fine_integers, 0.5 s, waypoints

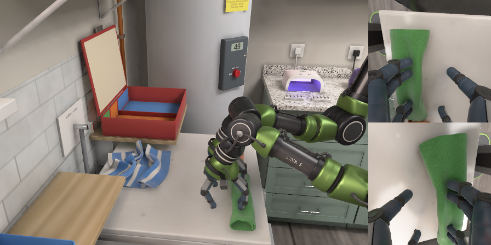R 534 -57 43, -17 0 -98, -98 2 17, 58, tips 0 -38 146, 12 38 147, -12 37 147. L 536 47 45, -18 0 -98, 98 -1 -18, 58, tips 0 38 146, 12 -37 147, -12 -37 147. Base. Camera 575 778 628, 10 -90 -42, -99 -12 1
53407,-5733,4345,21140,-21472,-1851,5836,0,-3817,14560,1152,3753,14683,-1152,3706,14672,53589,4702,4518,-21385,-21166,1943,5832,0,3821,14560,1152,-3725,14655,-1151,-3718,14658,0,0,0

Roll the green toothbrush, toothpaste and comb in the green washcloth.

54905,-5730,4304,21145,-21476,-1844,5819,0,-3789,14557,1151,3716,14680,-1151,3764,14667,55092,4647,4466,-21438,-21229,1818,5804,0,3813,14565,1152,-3686,14652,-1151,-3678,14654,-4,-18,-1
